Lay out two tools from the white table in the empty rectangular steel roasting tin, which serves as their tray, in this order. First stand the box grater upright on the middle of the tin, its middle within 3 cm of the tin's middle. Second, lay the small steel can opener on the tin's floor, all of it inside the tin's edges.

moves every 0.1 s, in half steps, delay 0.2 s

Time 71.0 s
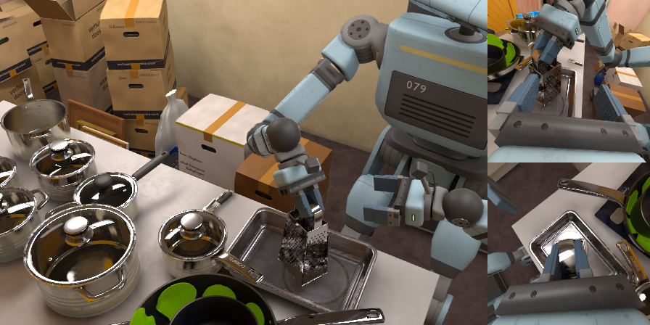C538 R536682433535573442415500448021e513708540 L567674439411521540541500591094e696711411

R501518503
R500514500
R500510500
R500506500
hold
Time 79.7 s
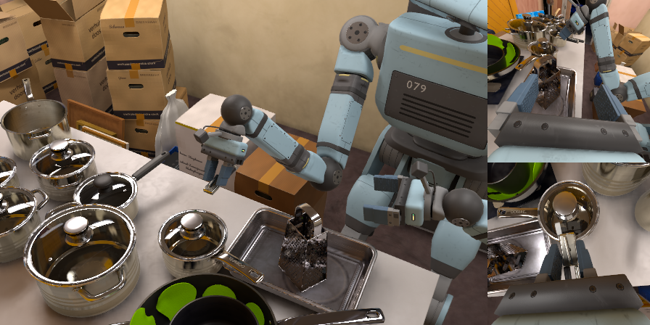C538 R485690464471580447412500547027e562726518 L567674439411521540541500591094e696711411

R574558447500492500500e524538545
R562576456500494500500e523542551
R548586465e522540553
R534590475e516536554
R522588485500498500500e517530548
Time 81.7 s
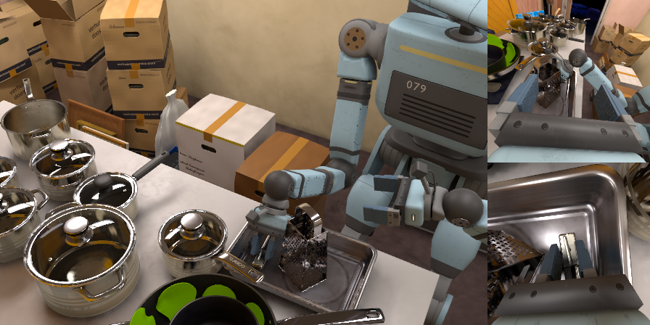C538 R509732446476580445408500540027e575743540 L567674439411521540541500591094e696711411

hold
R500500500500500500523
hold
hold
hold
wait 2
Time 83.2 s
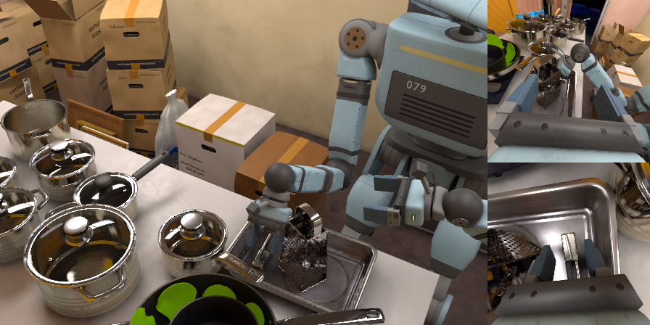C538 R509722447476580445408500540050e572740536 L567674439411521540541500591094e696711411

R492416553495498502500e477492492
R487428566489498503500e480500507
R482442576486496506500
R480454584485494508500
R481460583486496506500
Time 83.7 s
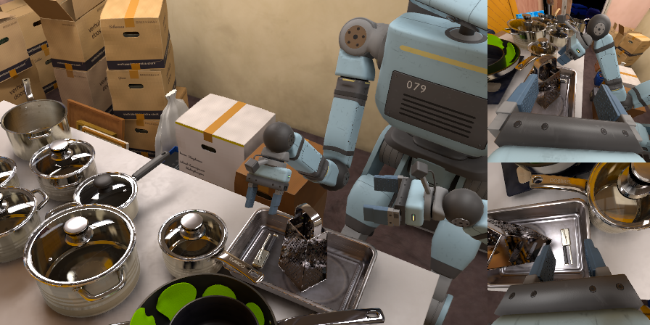C538 R507699461475576440408501539050e566739536 L567674439411521540541500591094e696711411

R483466575488498505500e486508526
R487474559491498504500e484506521
R492482541495498502500e489504512
R496492520
R497498505
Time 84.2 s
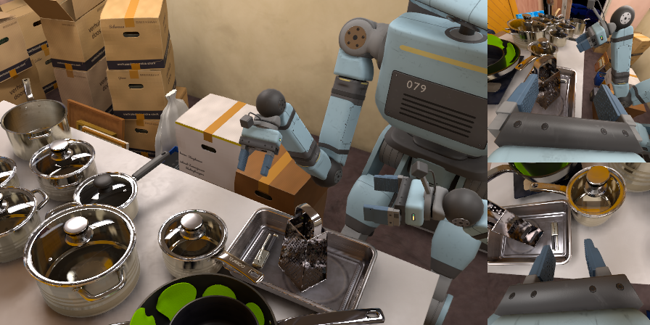C538 R503689481474567431407500536050e563741542 L567674439411521540541500591094e696711411

hold
hold
hold
hold
hold
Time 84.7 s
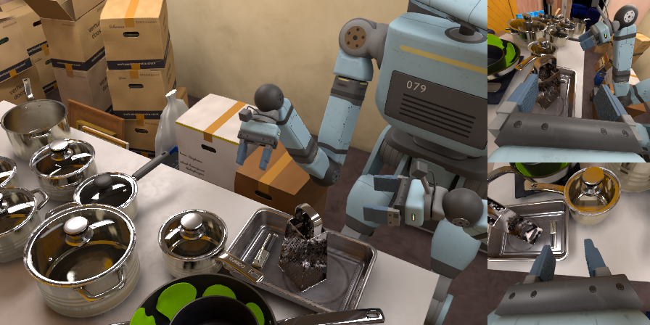C538 R502688483474567430406501535050e563741542 L567674439411521540541500591094e696711411

hold
hold
hold
hold
hold
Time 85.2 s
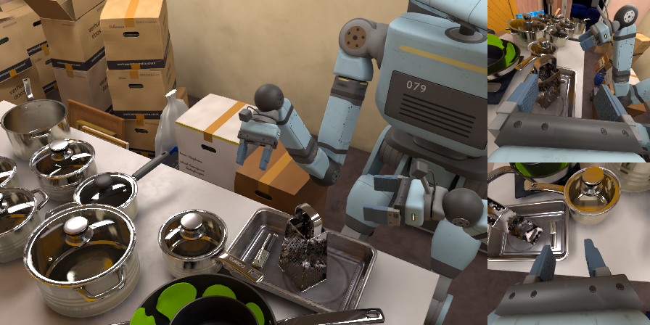C538 R502688482474567430406500535050e563741542 L567674439411521540541500591094e696711411

done
